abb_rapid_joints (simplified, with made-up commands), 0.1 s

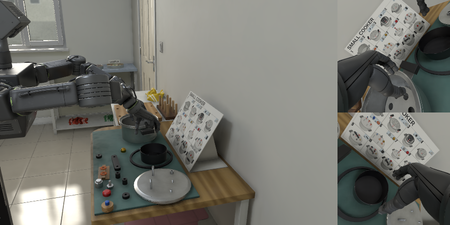R joints 101 22 -111 100 58 -66 89, 565 -24 160, 0 1 -100, 100 0 0, 75, tips 13 -4 104, 20 83 105, 6 83 105, -8 34 55, -18 33 50. L joints 94 54 -107 110 52 -46 55, 563 173 147, 10 -3 -99, -94 33 -11, 38, tips 13 -7 104, 20 -58 106, 5 -58 105, -9 -34 55, -18 -32 50. Torso joints 714. Base. Camera 376 -1097 624, 24 91 -33, 97 -26 0
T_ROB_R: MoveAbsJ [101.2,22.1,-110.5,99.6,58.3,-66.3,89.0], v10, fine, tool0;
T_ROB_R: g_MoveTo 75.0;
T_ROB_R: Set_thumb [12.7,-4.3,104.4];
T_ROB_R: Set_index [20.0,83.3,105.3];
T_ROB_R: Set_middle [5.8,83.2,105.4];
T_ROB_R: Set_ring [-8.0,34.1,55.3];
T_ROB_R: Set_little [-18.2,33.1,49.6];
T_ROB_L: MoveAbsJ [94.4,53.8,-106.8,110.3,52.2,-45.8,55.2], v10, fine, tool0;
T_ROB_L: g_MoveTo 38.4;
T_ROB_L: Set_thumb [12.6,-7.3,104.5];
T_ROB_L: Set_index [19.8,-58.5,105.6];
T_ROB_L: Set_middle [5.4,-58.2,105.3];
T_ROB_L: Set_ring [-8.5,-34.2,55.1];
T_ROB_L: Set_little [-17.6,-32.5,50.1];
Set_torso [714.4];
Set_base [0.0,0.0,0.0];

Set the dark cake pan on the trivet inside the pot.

T_ROB_R: MoveAbsJ [102.2,31.9,-112.3,104.8,57.2,-63.6,85.2], v400, fine, tool0;
T_ROB_R: g_MoveTo 74.8;
T_ROB_R: Set_thumb [12.7,-4.6,104.4];
T_ROB_R: Set_index [19.9,83.7,105.3];
T_ROB_R: Set_middle [5.8,83.0,105.4];
T_ROB_R: Set_ring [-8.0,34.2,54.8];
T_ROB_R: Set_little [-18.1,33.1,49.6];
T_ROB_L: MoveAbsJ [90.4,47.0,-104.4,113.6,40.0,-50.7,68.8], v300, fine, tool0;
T_ROB_L: g_MoveTo 23.7;
T_ROB_L: Set_thumb [12.6,-19.3,104.5];
T_ROB_L: Set_index [19.8,-53.4,105.6];
T_ROB_L: Set_middle [5.4,-53.2,105.3];
T_ROB_L: Set_ring [-8.5,-34.3,55.1];
T_ROB_L: Set_little [-17.3,-32.4,50.2];
Set_base [-0.1,0.1,0.0];
